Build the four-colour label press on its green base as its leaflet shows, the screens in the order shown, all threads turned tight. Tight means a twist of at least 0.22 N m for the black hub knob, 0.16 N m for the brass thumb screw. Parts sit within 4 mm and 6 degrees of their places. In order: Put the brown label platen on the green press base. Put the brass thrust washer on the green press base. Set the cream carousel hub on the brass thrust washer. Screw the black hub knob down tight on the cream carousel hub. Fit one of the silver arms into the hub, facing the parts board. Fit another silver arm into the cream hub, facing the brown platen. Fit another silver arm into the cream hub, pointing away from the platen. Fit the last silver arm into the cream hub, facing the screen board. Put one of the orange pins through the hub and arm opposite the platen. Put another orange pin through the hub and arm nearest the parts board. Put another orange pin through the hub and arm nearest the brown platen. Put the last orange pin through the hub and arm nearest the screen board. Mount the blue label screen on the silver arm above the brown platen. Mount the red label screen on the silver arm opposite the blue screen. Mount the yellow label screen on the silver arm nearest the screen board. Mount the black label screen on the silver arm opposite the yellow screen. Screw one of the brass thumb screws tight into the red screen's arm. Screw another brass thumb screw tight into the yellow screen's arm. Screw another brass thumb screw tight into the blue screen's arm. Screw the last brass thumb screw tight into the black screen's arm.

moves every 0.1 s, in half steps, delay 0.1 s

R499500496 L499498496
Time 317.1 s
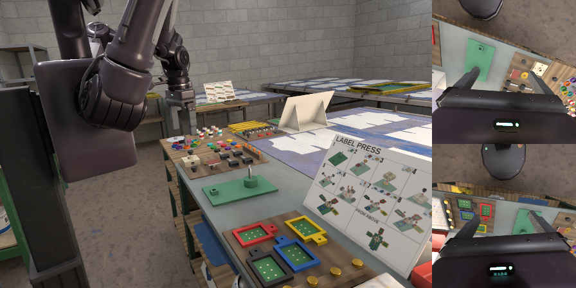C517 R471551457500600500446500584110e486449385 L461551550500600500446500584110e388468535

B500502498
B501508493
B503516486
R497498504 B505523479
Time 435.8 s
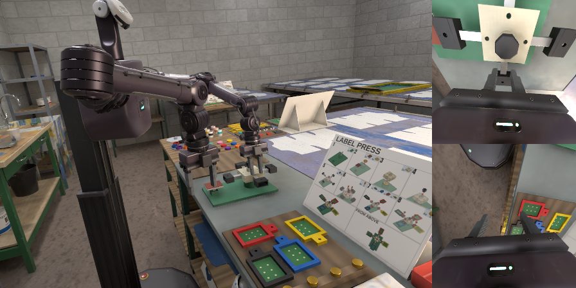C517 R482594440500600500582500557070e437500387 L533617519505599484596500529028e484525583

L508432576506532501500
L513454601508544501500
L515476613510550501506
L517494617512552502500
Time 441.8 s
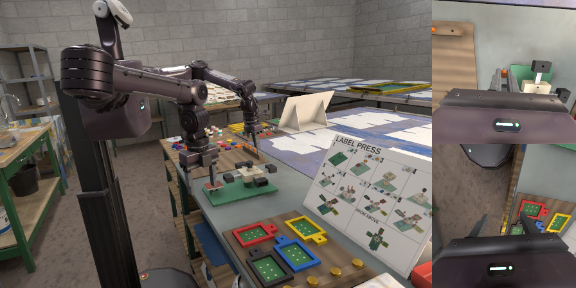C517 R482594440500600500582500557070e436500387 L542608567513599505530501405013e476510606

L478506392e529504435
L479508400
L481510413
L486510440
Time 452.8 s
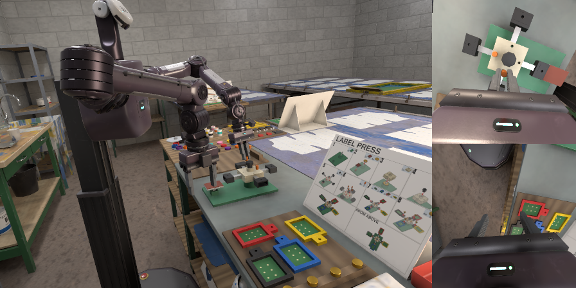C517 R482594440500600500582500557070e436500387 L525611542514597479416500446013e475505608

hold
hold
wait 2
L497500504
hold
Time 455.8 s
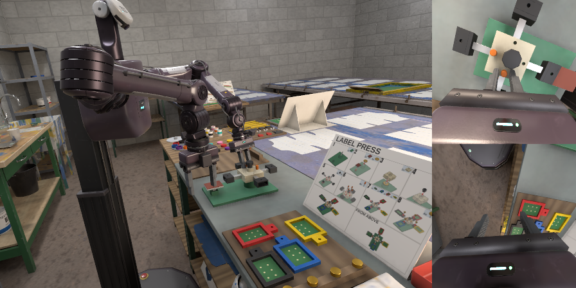C517 R482594440500600500582500557070e437500387 L525621542515596478416500446024e476511607

L498492502
L498478502
L497462504
L497452506500498500500
L500460526500492500500
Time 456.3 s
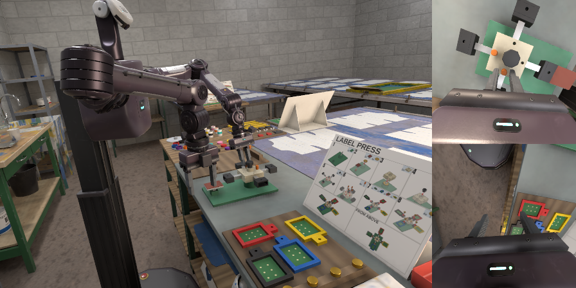C517 R482594440500600500582500557070e436500387 L525616543515596478416500446024e475509608

L504482561500482500500
L508502592500472500500
L509510610500466500500
L508512618500462500510
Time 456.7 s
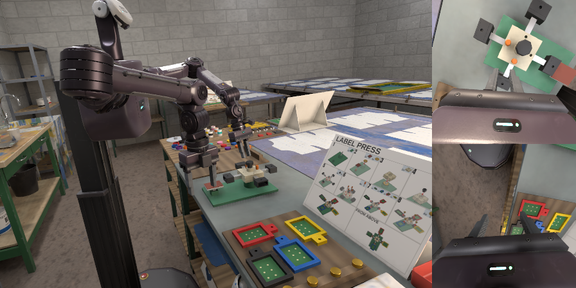C517 R482594440500600500582500557070e436500387 L527612555518596480424501435024e469507616

L508514618500462500500
L511514616500462500500e458522541
L510514618500462500500e459526537
L508514618500462500500
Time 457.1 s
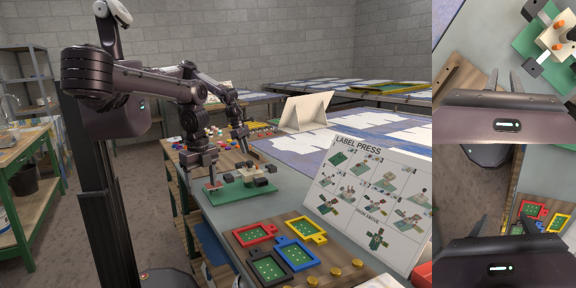C517 R482593440500600500582500557070e436500387 L529615581523596486446500416033e459510627

L508514618500462500500
L508512618502464500500
L508512618502464500500
L509512616500462500500
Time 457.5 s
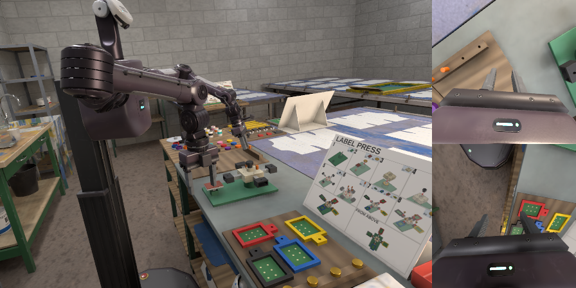C517 R482593440500600500582500557070e437500387 L532619611525597494476500403034e451515633

L509512616500462500500
L508508618500462500500
L507508616500462500500e515508490
L507506612502464498500
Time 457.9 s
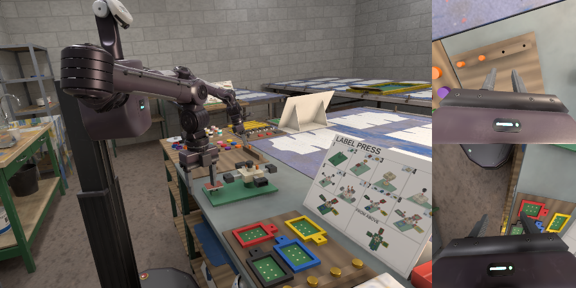C517 R482593440500600500582500557070e437500387 L534622637526597501505499400034e451517633

L506502602502468498500
L503502581500474500500
L503500555500482500500
L500498526502490500500
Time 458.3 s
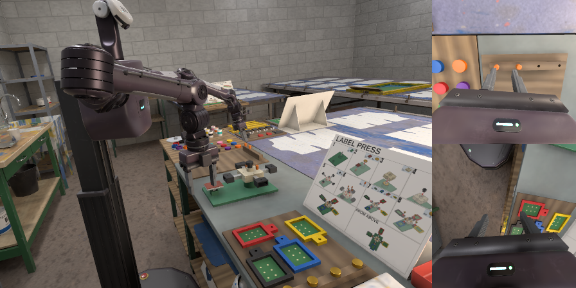C517 R482593440500600500582500557070e437500387 L535623656525597506526499403034e454520631

L499496508
hold
hold
hold
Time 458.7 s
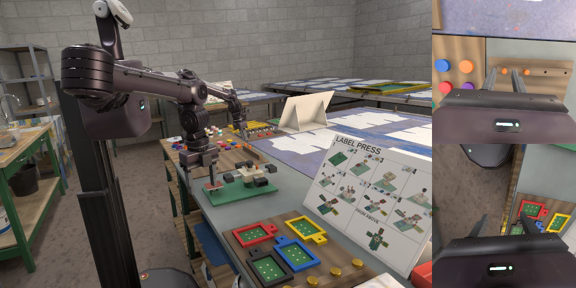C517 R482593440500600500582500557070e437500387 L536623660524597508530500405034e456521629

hold
hold
L497496496
hold
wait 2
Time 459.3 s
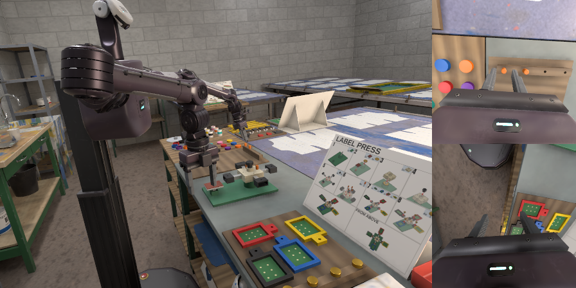C517 R482593440500600500582500557070e437500387 L536623660524597508530500405034e455521630

L496512497
L496526497
L496532497
L498530498
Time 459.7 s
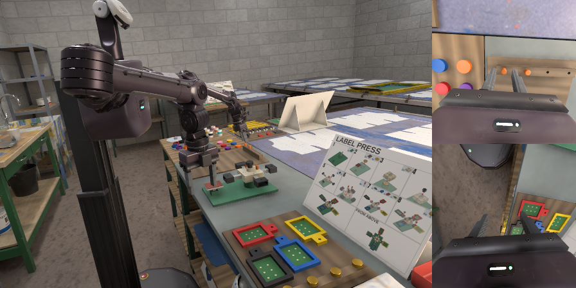C517 R482593440500600500582500557070e437500387 L535627660524597508530500405034e456522629

L498524498
L496516499
hold
L496500497
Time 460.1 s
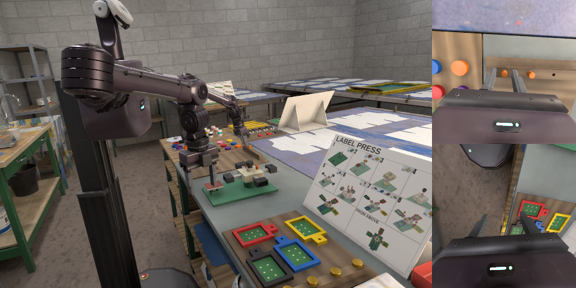C517 R482593440500600500582500557070e437500387 L535632660524597508530500405034e458526627

L496498497500500498473
hold
L498496498500500500500
hold
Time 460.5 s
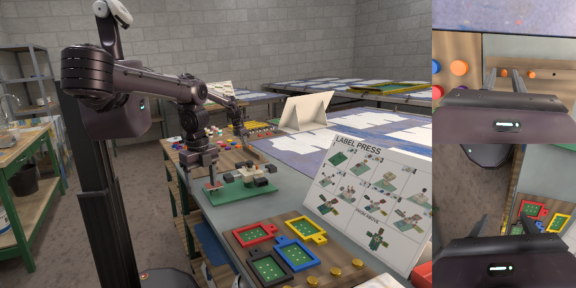C517 R482593440500600500582500557070e437500387 L535632660525597508530500405030e458526627

hold
L496498499
hold
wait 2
L496482497
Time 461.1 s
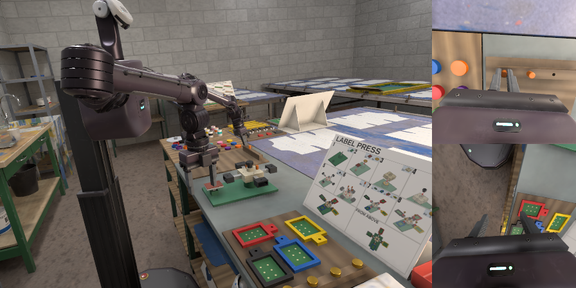C517 R482593440500600500582500557070e437500387 L535632660525597508530500405013e458526627

L498464498
L498444500
L495432493
L492442469
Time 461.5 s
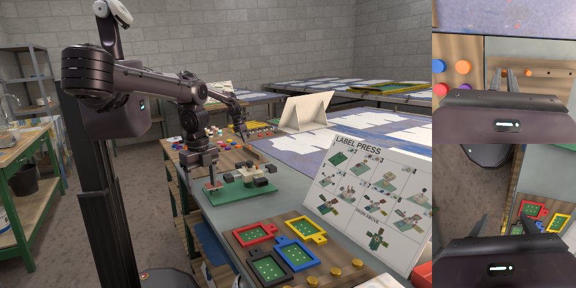C517 R482593440500600500582500557070e437500387 L536625660525597508530500405013e455522630

L490462440
L488472410
L487472389e485478510
L484472379
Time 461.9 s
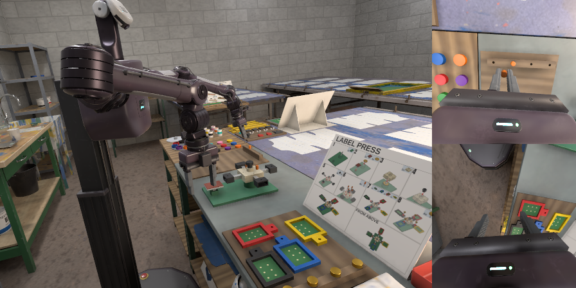C517 R482593440500600500582500557070e437500387 L534616648525596508530500405013e449516634

L482474379
L482476379
L484478379
L484480377e535490478
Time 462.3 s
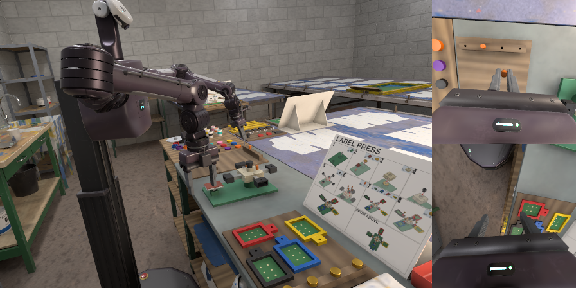C517 R482593440500600500582500557070e437500387 L530609618525596508530500405013e449513634

L482480377e544486472
L484480379
L484484379500498500500
L482486379
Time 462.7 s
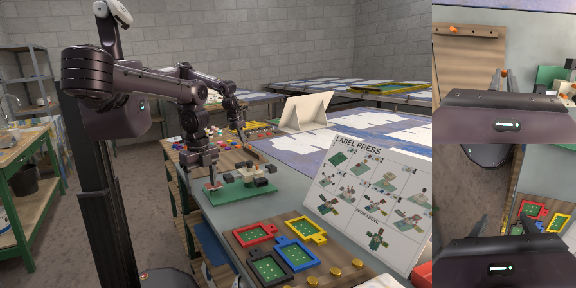C517 R482594440500600500582500557070e437500387 L528606594525596508530500405013e455511630

L482488377
L482492379e564492432
L482494379
L482496379
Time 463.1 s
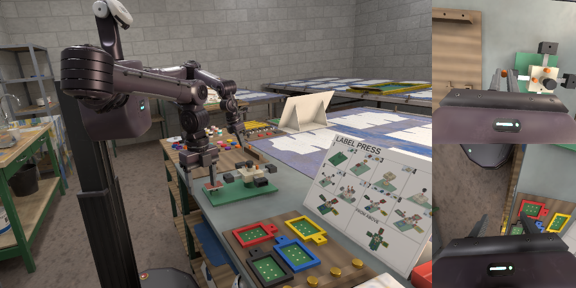C517 R482594440500600500582500557070e436500387 L524603567525596509531500405013e468510618

L484504381498500502500
L485516389
L486526405
L490530440
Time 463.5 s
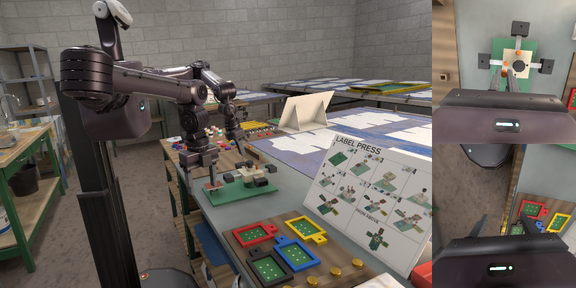C517 R482594440500600500582500557070e436500387 L521605540524597508531500405013e480512599

L493528475
L497516496
hold
hold
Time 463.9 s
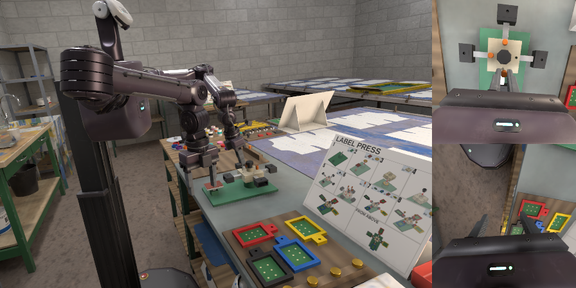C517 R482594440500600500582500557070e436500387 L520611531524597508531500405013e483516591

hold
hold
hold
hold
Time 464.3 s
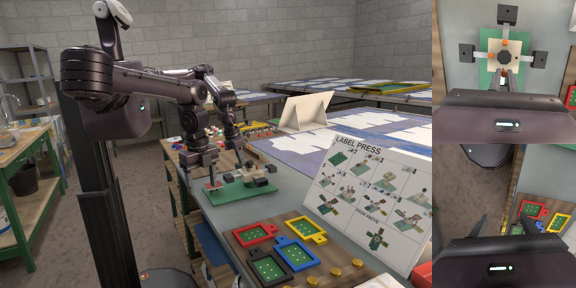C517 R482594440500600500582500557070e436501387 L520611531524597508531500405013e483516591

L499500506
hold
hold
hold
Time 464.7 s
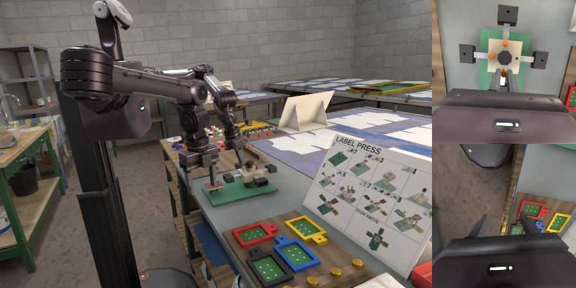C517 R482594440500600500582500557070e436501387 L520611532524597508531500405013e483516591

L498502502500500498500
L498504502503500496500
L496508501
L498512502
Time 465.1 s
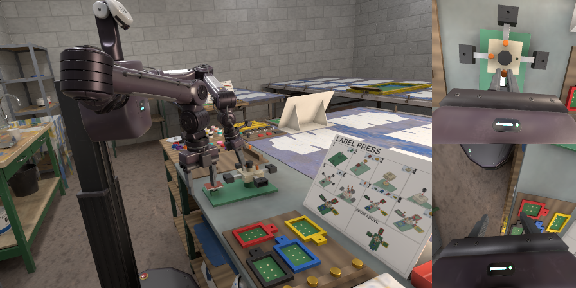C517 R482594440500600500582500557070e436501387 L520611532526596509531501405013e483516591

L498518502
L497524504
L497528504
L498526502e501512490
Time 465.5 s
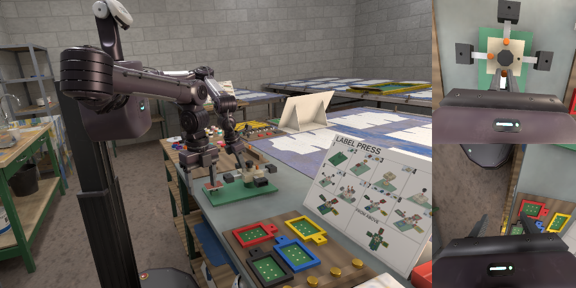C517 R482594440500600500582500557070e436501387 L520616532526596509531501405013e483518590

L498520500e503504492
L498514502
hold
hold
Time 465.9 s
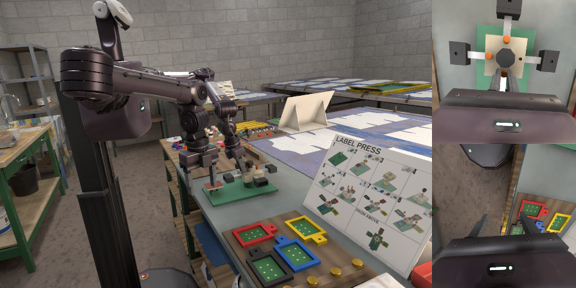C517 R482594440500600500582500557070e436501387 L520620532526596509531501405013e484520589

hold
L498500502500500500511
hold
hold
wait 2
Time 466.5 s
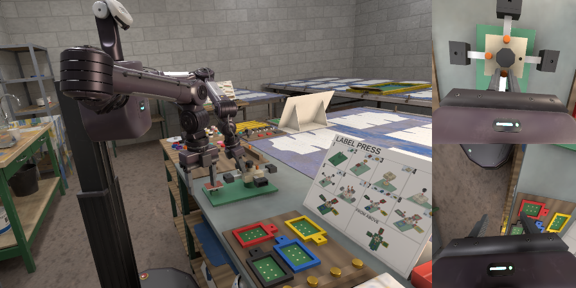C517 R482594440500600500582500557070e436501387 L520621532526596509531501405023e484520589

hold
L498496502
L498484502
L499468504
L501444510498498500500
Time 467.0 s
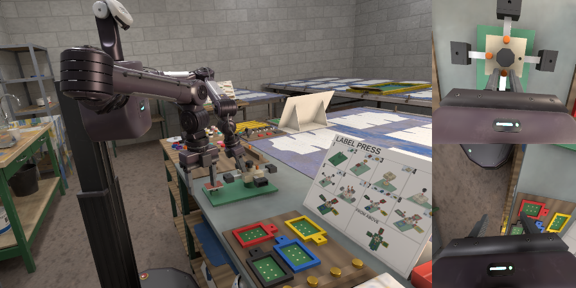C517 R482594440500600500582500557070e436501387 L520617532526596509531501405024e484518590

L501426522
L507430553500494500500e485440538
L513450586500488502500e477448551
L516474605500486502500e467474568
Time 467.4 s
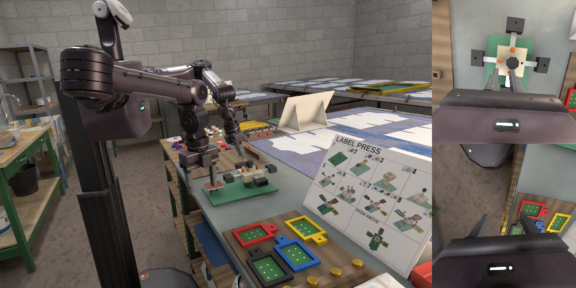C517 R482594440500600500582500557070e436500387 L522604540526596509534500406024e481510596

L517496615500486500510
L521510616500486500500
L519518614500486500500
L517522611500484500500
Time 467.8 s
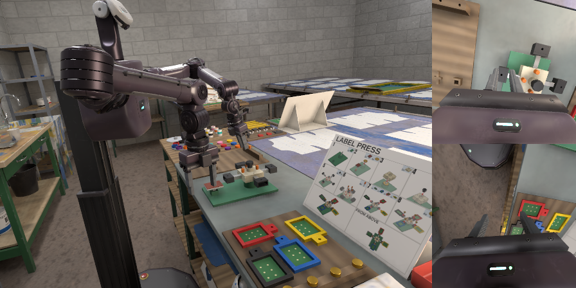C517 R482594440500600500582500557070e436500387 L527605568524596512546500411024e471508615

L517524611500484500500e469506538
L517528613500486500500
L519528612500486500500
L517530611500486500500
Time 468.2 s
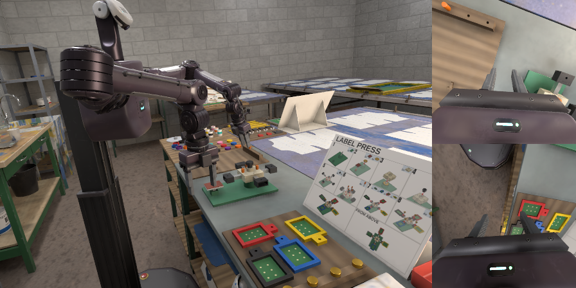C517 R482594440500600500582500557070e436500387 L530610590522597514555500416034e465509622

L520528610500486498500
L517530611500486498500
L517528611500486500500
L517526611500486500500e508514497
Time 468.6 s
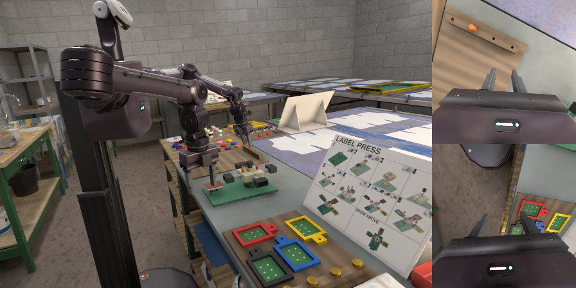C517 R482593440500600500582500557070e436500387 L535618618520597516564500424034e459515627

L518522609500486500500
L517516601500486498500
L514510589502488498500
L510504564502492500500
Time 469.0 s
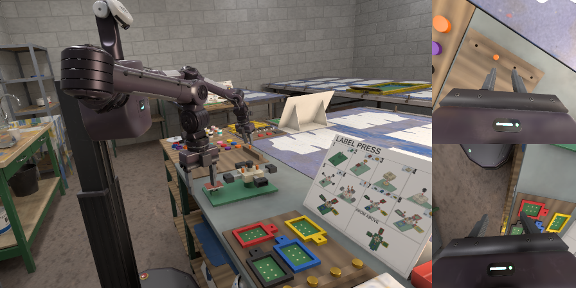C517 R482594440500600500582500557070e436500387 L539622639518597518571500430034e461517626

L505500539500494500500
L502498516
hold
hold
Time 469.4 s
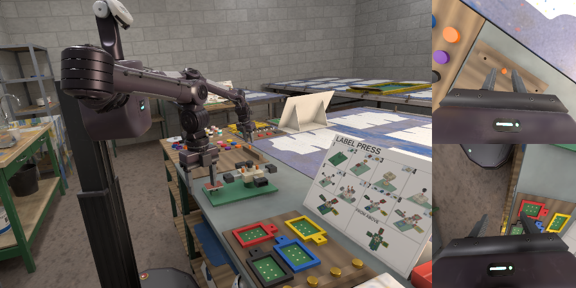C517 R482593440500600500582500557070e436500387 L541623646517597519574500433034e463520624

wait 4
L496496497
hold
hold
hold
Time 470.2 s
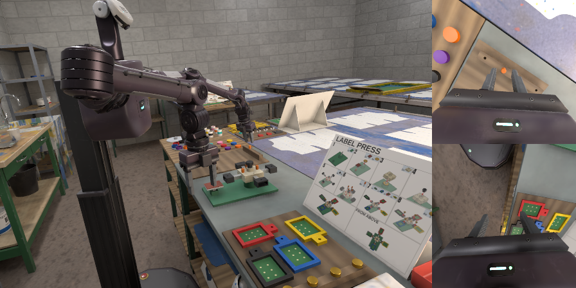C517 R482593440500600500582500557070e436500387 L540623646517597519574500433034e463519624

L496512497
L496526497
L496532499
L498532500
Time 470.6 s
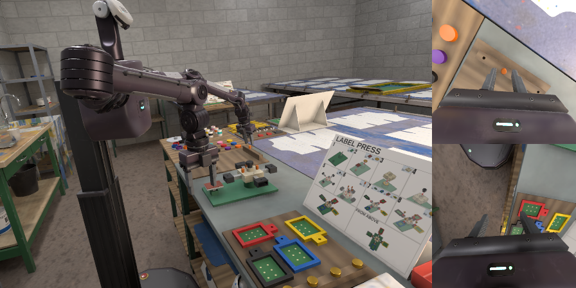C517 R482593440500600500582500557070e436500387 L540627646517597519574500433034e463521623

L498524498
L496516497
hold
hold
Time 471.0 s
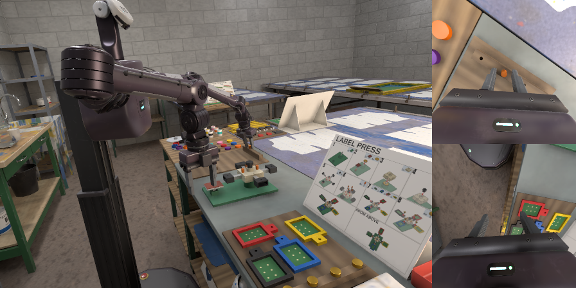C517 R482594440500600500582500557070e436500387 L540632646517597519574500433034e465525621

L498498500500500498473
hold
hold
hold
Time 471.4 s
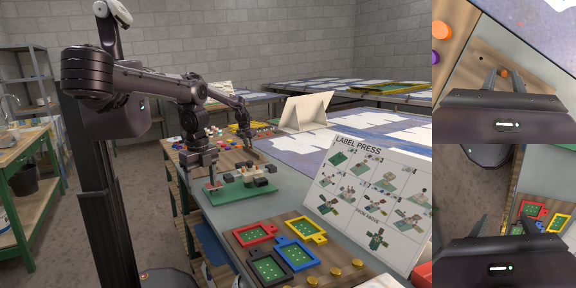C517 R482593440500600500582500557070e436500387 L540632646518597519574499433034e465525621

hold
hold
hold
hold
